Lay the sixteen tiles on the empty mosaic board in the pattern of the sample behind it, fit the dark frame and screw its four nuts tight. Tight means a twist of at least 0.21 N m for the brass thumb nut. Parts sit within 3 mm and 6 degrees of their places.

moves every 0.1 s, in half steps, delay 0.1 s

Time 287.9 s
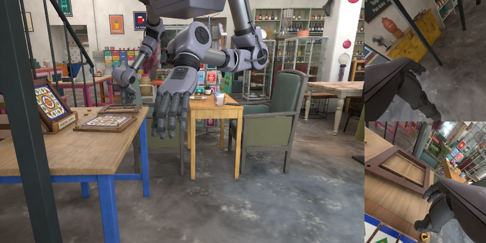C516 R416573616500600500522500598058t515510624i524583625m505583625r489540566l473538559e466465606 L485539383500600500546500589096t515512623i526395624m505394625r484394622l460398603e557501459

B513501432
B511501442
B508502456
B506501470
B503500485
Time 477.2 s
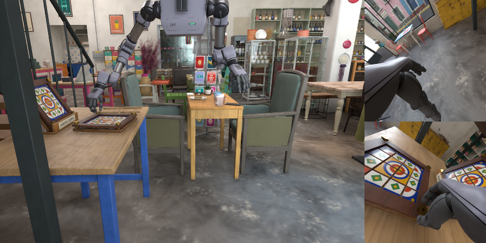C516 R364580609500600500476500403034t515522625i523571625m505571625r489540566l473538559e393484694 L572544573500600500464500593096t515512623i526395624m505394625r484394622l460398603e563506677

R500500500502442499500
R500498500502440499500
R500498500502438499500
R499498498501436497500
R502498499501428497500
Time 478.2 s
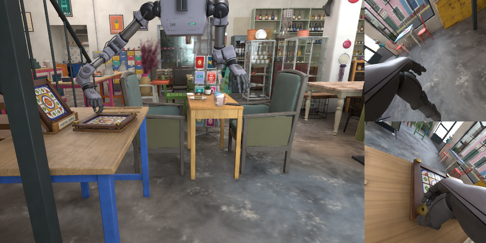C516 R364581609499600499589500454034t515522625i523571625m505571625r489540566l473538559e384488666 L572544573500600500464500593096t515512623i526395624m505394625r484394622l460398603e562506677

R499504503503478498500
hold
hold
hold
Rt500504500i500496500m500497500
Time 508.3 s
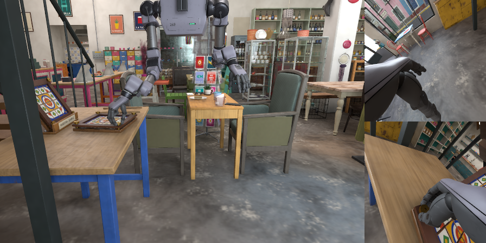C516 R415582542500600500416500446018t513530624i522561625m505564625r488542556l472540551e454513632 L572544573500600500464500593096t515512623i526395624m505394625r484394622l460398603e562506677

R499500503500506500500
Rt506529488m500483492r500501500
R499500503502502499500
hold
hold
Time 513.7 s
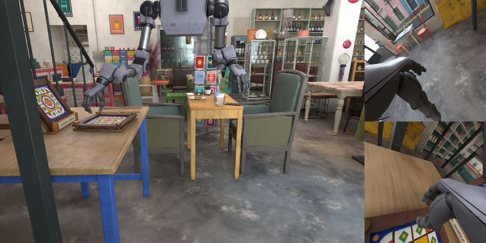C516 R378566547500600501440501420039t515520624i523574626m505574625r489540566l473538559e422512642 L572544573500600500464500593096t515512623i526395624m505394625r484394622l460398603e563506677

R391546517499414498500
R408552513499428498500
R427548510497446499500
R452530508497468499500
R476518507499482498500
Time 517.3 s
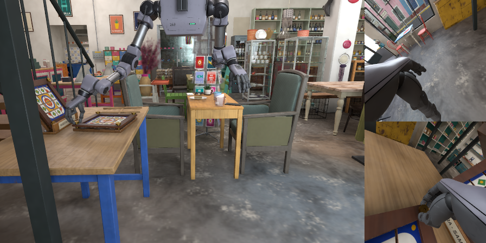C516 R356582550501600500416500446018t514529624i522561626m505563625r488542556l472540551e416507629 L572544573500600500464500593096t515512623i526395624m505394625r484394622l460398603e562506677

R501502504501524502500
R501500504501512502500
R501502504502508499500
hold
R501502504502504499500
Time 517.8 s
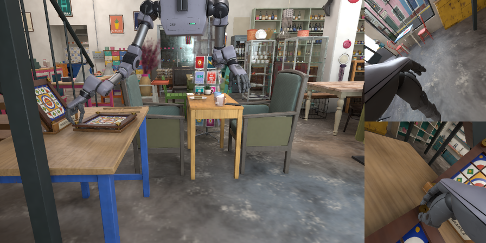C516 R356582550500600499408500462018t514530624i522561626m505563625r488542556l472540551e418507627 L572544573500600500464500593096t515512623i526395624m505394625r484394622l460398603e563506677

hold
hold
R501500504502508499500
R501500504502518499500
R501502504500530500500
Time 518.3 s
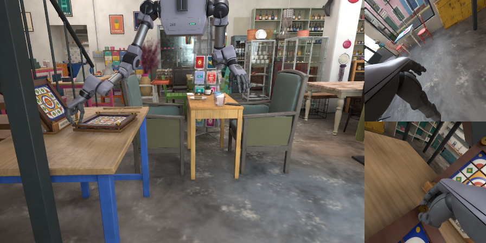C516 R356581550500600500406500466018t514530624i522561626m505564625r488542556l472540551e418506625 L572544573500600500464500593096t515512623i526395624m505394625r484394622l460398603e563506677

R501502504500538500500
R501500504503540501500
R502500506503538501500
R502502506502528499500
R502502506502516499500
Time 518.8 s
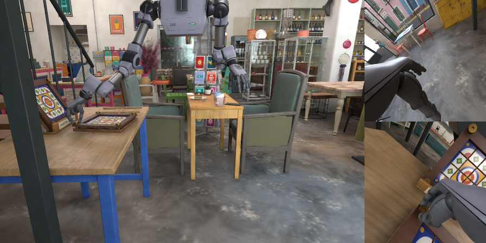C516 R356581550499600499400499496018t513530624i522561626m505564625r488542556l472540551e420503617 L572544573500600500464500593096t515512623i526395624m505394625r484394622l460398603e563506677

R502502506502510499500t507528489m500484493
hold
R503502505502504499500
R503502505502504499500
hold
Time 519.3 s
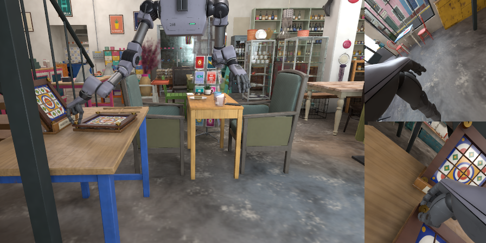C516 R356581550500600499400500502017t515530624i522561626m505564625r488542556l472540551e420502615 L572544573500600500464500593096t515512623i526395624m505394625r484394622l460398603e563506677

hold
R503502505502506499500
R503502505502510499500
R503502505502516499500
R503502505502518499500
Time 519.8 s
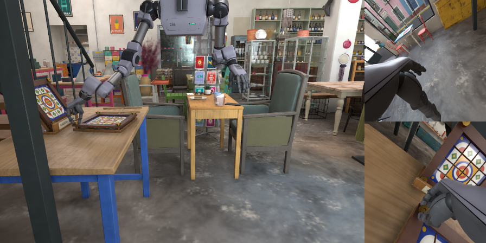C516 R356581550500600499400500507017t515530624i522561626m505564625r488542556l472540551e420501612 L572544573500600500464500593096t515512623i526395624m505394625r484394622l460398603e563506677

R503502505502516499500
R503502505502510499500
R503502505502506499500
R503502505502506499500
hold
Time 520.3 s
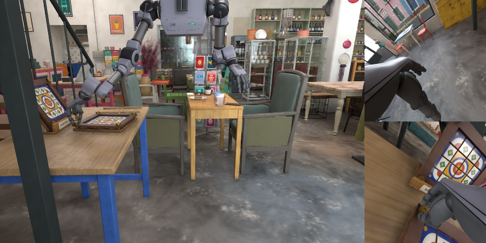C516 R356581550499600500401500517017t515530624i522561626m505564625r488542556l472540551e420499609 L572544573500600500464500593096t515512623i526395624m505394625r484394622l460398603e563506677

R504502507502504499500
hold
Rt504528489i499484494m500484492
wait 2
Rt502514496i499492498m500491497
Rt501500500i500499500m500499500
Rt500499500i500501500m500501500
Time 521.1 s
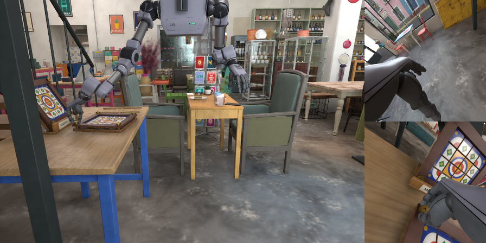C516 R356581550499600500402499518019t515529624i522562626m505565626r488542556l472540551e420499608 L572544573500600500464500593096t515512623i526395624m505394625r484394622l460398603e563506677

R503502505
Rt500500499i500500499m500500499
R502502503t500499500i500500499m500501500
Rt500495500i500504500m500504500
Rt500491500i501510499m500508499r500498505l500499504
Rt500492500i501512499m500508499r500498506
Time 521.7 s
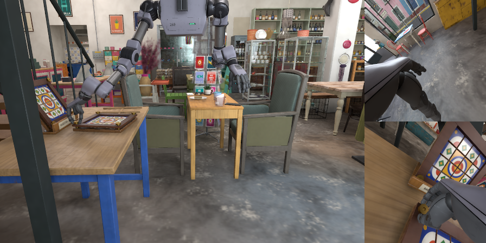C516 R356582551500600500402500519030t515524624i522568626m505570626r488542557l472540552e420499609 L572544573500600500464500593096t515512623i526395624m505394625r484394622l460398603e563506677

Rt500496500i501508499m500504499r500498507l500499504
Ri500502500m500501500r500500505l500499504
Rr500500504l500499504
hold
Rl500499502
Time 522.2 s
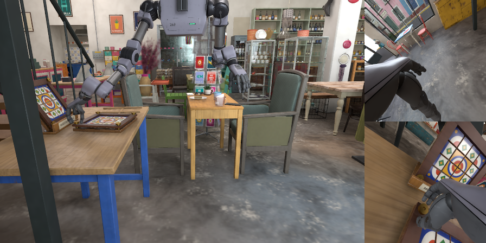C516 R356582550500600500402500519040t515520624i523574625m505574625r489540565l473538558e420499608 L572544573500600500464500593096t515512623i526395624m505394625r484394622l460398603e563506677

R502494499
R504484499500496500500
R518468498500486500500
R538450496500470500500
R567440492500450500500
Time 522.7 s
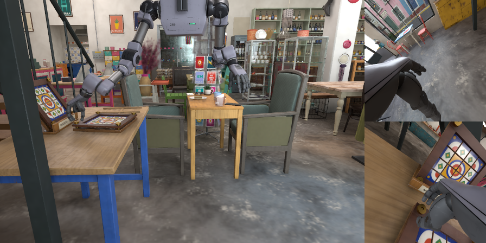C516 R360575550500600500400500509040t515520624i523574625m505574625r489540566l473537559e422504617 L572544573500600500464500593096t515512623i526395624m505394625r484394622l460398603e563506677

R595442487500426500500
R617452484501410497500
R626472483501400497500
R631496480499396498500
R634524480499396498500
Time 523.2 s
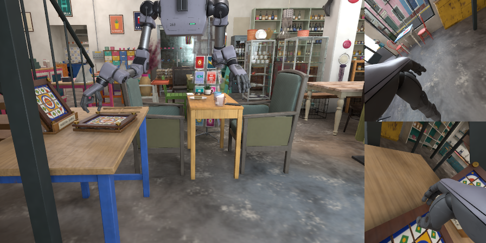C516 R388565546500600501423500436040t515520624i523574625m505574625r489540566l473537559e434514639 L572544573500600500464500593096t515512623i526395624m505394625r484394622l460398603e563506677

R625544482499402498500
R609556483499414498500
R583554488499434498500
R552540492499458498500
R528522496499478498500
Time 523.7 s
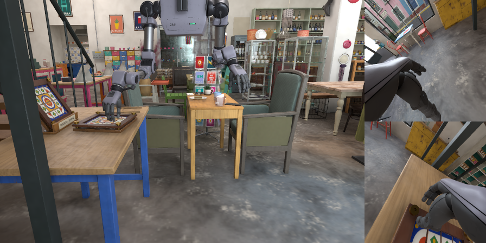C516 R413577542499600501479501402040t515520624i523574625m505574625r489540566l473537559e443515641 L572544573500600500464500593096t515512623i526395624m505394625r484394622l460398603e562506677

R511510498499490498500
R504504499
hold
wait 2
R500512500t500502500i500498500m500498500
R500522500t500504500i500496500m500496500
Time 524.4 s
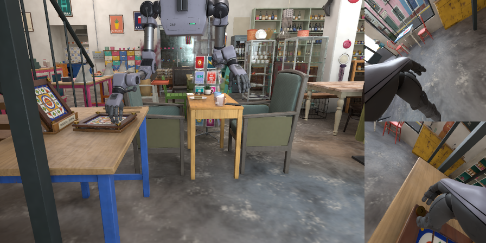C516 R414579542500600500483500401039t515520624i523574625m505574625r489540566l473537559e443515641 L572544573500600500464500593096t515512623i526395624m505394625r484394622l460398603e563506677

R502520499m500496500
Rt500503500i500496500m500496500
R500502500t500503500i500496500m500496500
Ri500496500m500496500
Rt500503500i500496500m500496500
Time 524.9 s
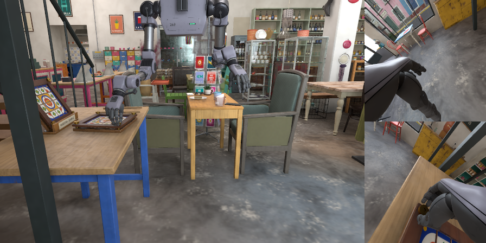C516 R415582542500600500483500401028t515525624i522568625m505567625r489540566l473537559e443515640 L572544573500600500464500593096t515512623i526395624m505394625r484394622l460398603e563506677

Rt500503500i500496500m500496500
Rt500503500i500496500m500496500
Rt500498500i500496500m500496500
Rt501500500i500501500m500499500
Rt501512497i500496498m500496498r500500499l500500499
Rt502524493i499490496m500490495r500500497l500500497
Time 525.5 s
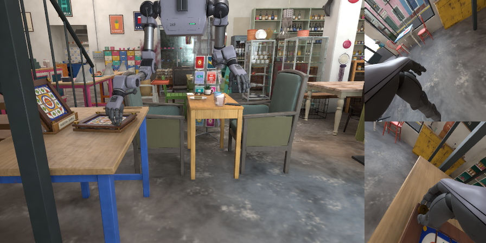C516 R415582542500600500483500401023t515526624i522564625m505563625r489540566l473537559e443515640 L572544573500600500464500593096t515512623i526395624m505394625r484394622l460398603e563506677

Rt503531489i499485495m500486493
Rt503528490r500500497
R502500499500502500500i499485495m500486494r500500497l500500498
R502500499500506500500t504528489l500500498
R502500499500514500500r500500497l500500498
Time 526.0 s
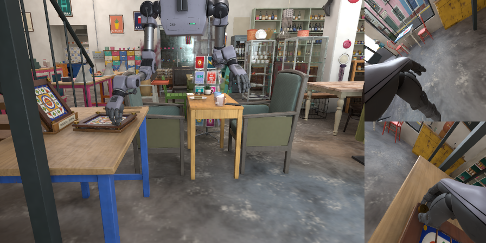C516 R415582542500600500482500402019t514529624i522563625m505562624r489540561l473537555e443515640 L572544573500600500464500593096t515512623i526395624m505394625r484394622l460398603e563506677

R502500499500524500500r500501497l500500498
R502500499500532500500
R502500499500534500500t506528489r500501498l500501498
R499500498500532500500
R500500500500522500500r500501498l500501498
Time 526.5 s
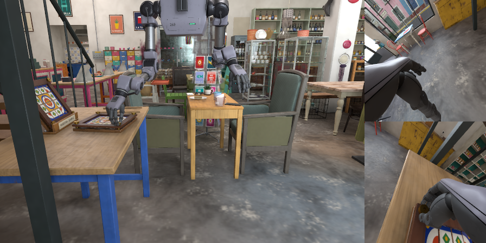C516 R415582542501600500458500409019t512529624i522562625m505563625r488541557l473538553e448515639 L572544573500600500464500593096t515512623i526395624m505394625r484394622l460398603e563506677

R500500500500512500500
R500500500501508502500
R500500500501506502500t508529489r500501499l500501499
R500500500500504500500
R500500500500504500500
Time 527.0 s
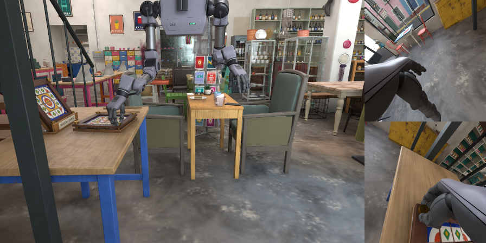C516 R415582542500600500452500412019t512529624i522562625m505563625r488543555l472539551e449515639 L572544573500600500464500593096t515512623i526395624m505394625r484394622l460398603e563506677

Rt509529489l500501500
hold
hold
R500500500500508500500
R500500500500518500500
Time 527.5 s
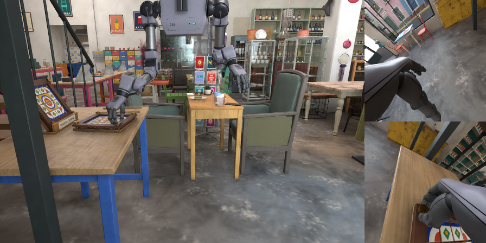C516 R415582542500600500449500414019t513529624i522562625m505562625r488543555l472540551e449515639 L572544573500600500464500593096t515512623i526395624m505394625r484394622l460398603e563506677

R502500499498528501500
R502500499498534501500t509529489
R502500499500526500500
R500500500500516500500
R500500500500510500500
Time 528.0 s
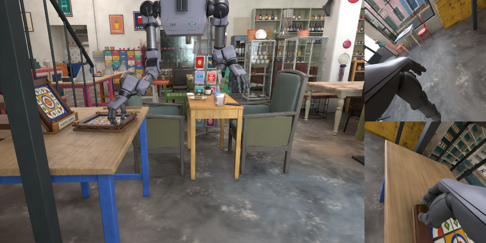C516 R415582542500600500433500426016t519531624i522561624m505563625r488543555l472540551e452514636 L572544573500600500464500593096t515512623i526395624m505394625r484394622l460398603e563506677

Rt502523491i499489496m500486494
R498500501502504499500t501524490i499488496
Rt501526489m500485493
R499500503500502500500
hold
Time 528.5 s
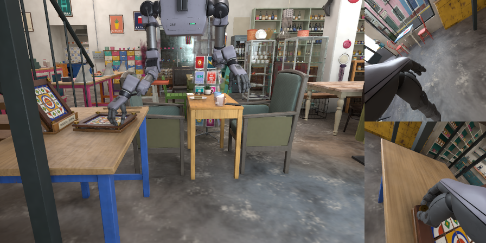C516 R415582542500600500430500428016t519531624i522561624m505563625r488543555l472540551e452514636 L572544573500600500464500593096t515512623i526395624m505394625r484394622l460398603e563506677

hold
Rt500520493i499491497m500488495
Rt500507498i500497499m500496498
R498498504t500499500i500501500m500501500
R497498502500496500500
R498496501500482500500t500499500
R498494501500464500500i500501500m500501500
R499496503500442500500t500498500i500503500m500503500
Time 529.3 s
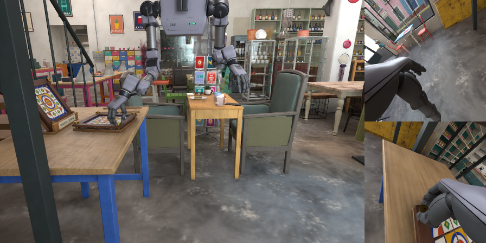C516 R415581542500600500436500423021t519528624i522563625m505565625r488543555l472540551e451515638 L572544573500600500464500593096t515512623i526395624m505394625r484394622l460398603e563506677

R498500501500430500500t499494500i501507500m500506500r500499503l500499502
R500502500500444500500t497493500i501507500r500497506l500499504
R499504498500468500500t496495500m500503500r500498507l500499504
Rt497499500i500501500r500498506l500499505
Rr500500505l500499504
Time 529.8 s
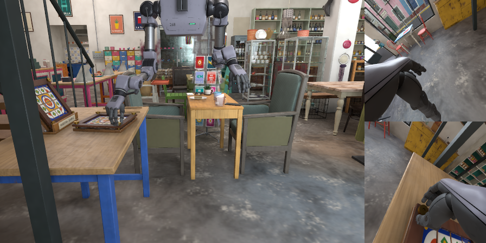C516 R415582542500600500474500403034t516522624i523571625m505571625r489541562l473539555e445515640 L572544573500600500464500593096t515512623i526395624m505394625r484394622l460398603e563506677

Rl500499504
Rr500500502
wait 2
Rt500502500i500498500m500496500
R501500502t500504500i500496500m500495500
Rm500495500
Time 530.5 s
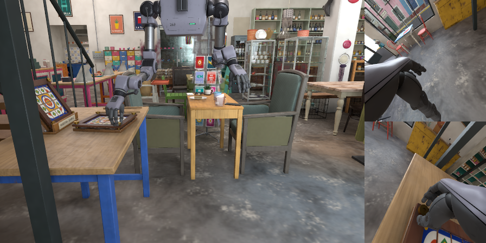C516 R415582542500600500474500403031t515523624i523570625m505569625r489540566l473538559e445515640 L572544573500600500464500593096t515512623i526395624m505394625r484394622l460398603e563506677

Rt500503500i500496500m500495500
Rt500503500i500496500m500495500
R500500500500498500500t500503500i500496500m500499499
Rt500499500i500496500m500500499
Ri500496500
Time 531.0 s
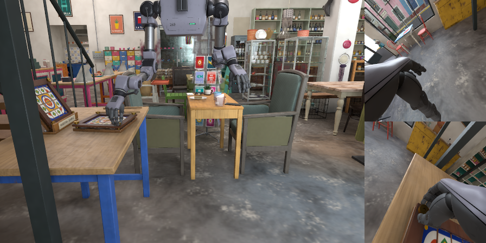C516 R415582542500600500475500403023t515527624i522564625m505565626r489540566l473538559e445515640 L572544573500600500464500593096t515512623i526395624m505394625r484394622l460398603e563506677

Rt500506499i500498499m500495499
Rt501518495i499493497m500490497r500500497l500500498
Rt502519495i499493497m500490497
Rt502519494i499491497m500490496r500500497l500500497
Rt502520494m500489495r500500497
Rt502521493i499490497m500488495l500500498
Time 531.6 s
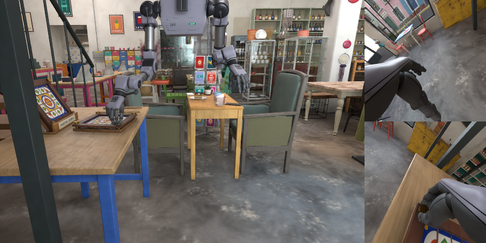C516 R415582542500600500475500403019t515529624i522562625m505564625r489540562l473538556e445515640 L572544573500600500464500593096t515512623i526395624m505394625r484394622l460398603e563506677

Rr500500497l500500498
Rt503524492i499489497m500486495r500501497l500500498
Rt503527490i499487496m500485494l500500498
Rt503529489i499487495m500484493r500501497l500501498
Rr500501498l500501498
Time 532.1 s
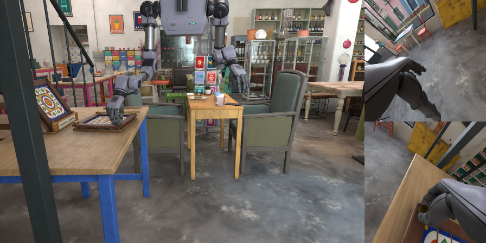C516 R415582542500600500475500403018t515529624i522561625m505563625r488541557l473538553e445515640 L572544573500600500464500593096t515512623i526395624m505394625r484394622l460398603e563506677

Rt504529489r500501498l500501498
Rr500501499
hold
Rl500501499
hold
R498500501500504500500
R498500501500510500500
R498500501500520500500
R498500501500530500500
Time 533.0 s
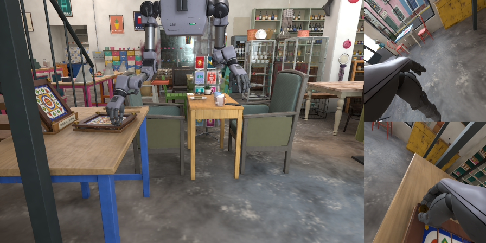C516 R415582542500600500471500404018t514529624i522561625m505564625r488542556l472540551e446515640 L572544573500600500464500593096t515512623i526395624m505394625r484394622l460398603e563506677

R497500499500534500500
R498500501500534500500
R498500501500528500500
R498500501501518502500t509529489i499488496m500483492r500501500
R497500502501510502500
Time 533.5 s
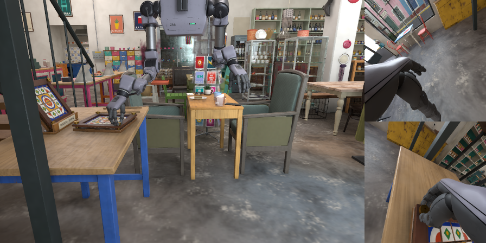C516 R415582542500600500447500415018t511529624i522561624m505564625r488542556l472540551e450515638 L572544573500600500464500593096t515512623i526395624m505394625r484394622l460398603e563506677

R497500502500506500500
hold
R497500502500504500500t510529489
hold
hold
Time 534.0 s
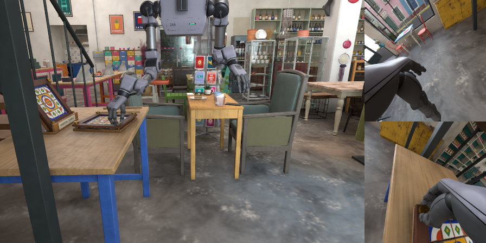C516 R415582542500600500444500417019t512529624i522561625m505564625r488543556l472540551e450515638 L572544573500600500464500593096t515512623i526395624m505394625r484394622l460398603e563506677

R498500501500508500500
R498500501500514500500t510529488
R498500501500520500500
R498500501500522500500
R498500501501518502500
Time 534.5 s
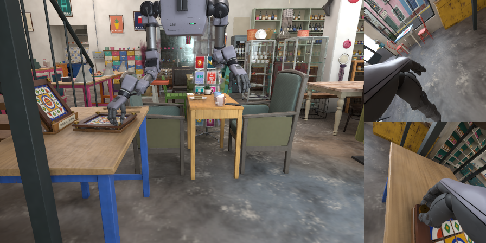C516 R415582542500600500436500423019t513529624i522561625m505564625r488543556l472540551e452515637 L572544573500600500464500593096t515512623i526395624m505394625r484394622l460398603e563506677

R498500501501512502500
R497500502500508500500
Rt511530488
R497500502502506499500
hold
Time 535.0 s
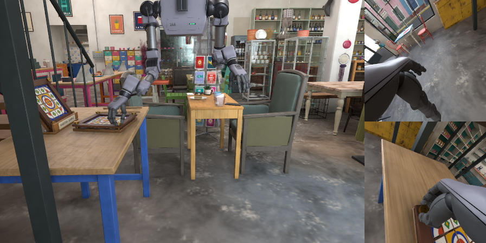C516 R415582542500600500431500428019t513529624i522561625m505564625r488543556l472540551e452514636 L572544573500600500464500593096t515512623i526395624m505394625r484394622l460398603e563506677

hold
hold
R498500501500506500500
R498500501500512500500
R498500501500516500500
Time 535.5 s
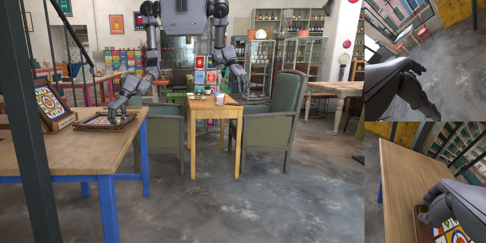C516 R415582542500600500428500431019t514529624i522562625m505564625r488543556l472540551e452514635 L572544573500600500464500593096t515512623i526395624m505394625r484394622l460398603e563506677

R498500501500520500500
R498500501500516500500
R498500504501510502500t504526489m500482491
R497500507501506502500t499523490m500481491
hold
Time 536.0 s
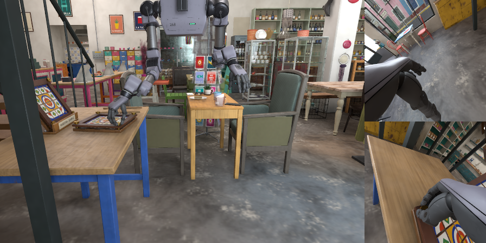C516 R415582541500600500421500439013t522534623i522559624m505564625r488543556l472540551e453514634 L572544573500600500464500593096t515512623i526395624m505394625r484394622l460398603e563506677

R497500507502504499500t498525490i499488496m500479490
R497500507502504499500
hold
Rt497525490
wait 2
Rt498513496i500495498m500489496
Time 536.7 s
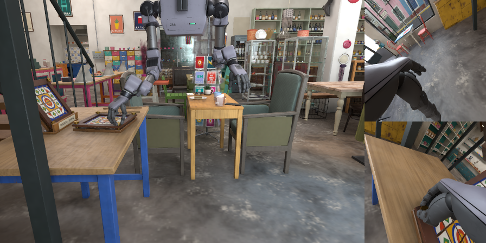C516 R415582541500600500419500441014t520533623i522559625m505564625r488543556l472540551e454513633 L572544573500600500464500593096t515512623i526395624m505394625r484394622l460398603e563506677

Rt501500500i500501500m500499500
Rm500501500
Rt500499500
Ri500499499m500500499
Rt499499499i500499499m500501499
Rt499496500i500503500m500505500
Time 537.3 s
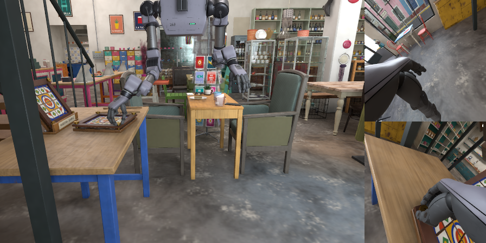C516 R415581542500600500419500441020t522530624i522563625m505566625r488543556l472540551e454514633 L572544573500600500464500593096t515512623i526395624m505394625r484394622l460398603e563506677

Rt496491500i501509500m500508500r500498504l500499504
Rt494488500i501513500m500508500r500499505
Rt495492501i501510500m500504500r500499505l500499505
Rt497497500i500504500r500499505l500499504
Ri500499500r500499504l500499504
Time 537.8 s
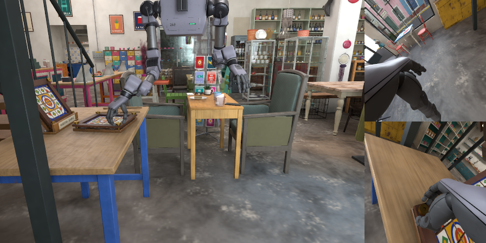C516 R415582542500600500419500441041t516519624i523576625m505574625r488542562l473539556e454514633 L572544573500600500464500593096t515512623i526395624m505394625r484394622l460398603e563506677

Rt499501500r500498504l500499503
hold
R500496500
R500488500
R500478500
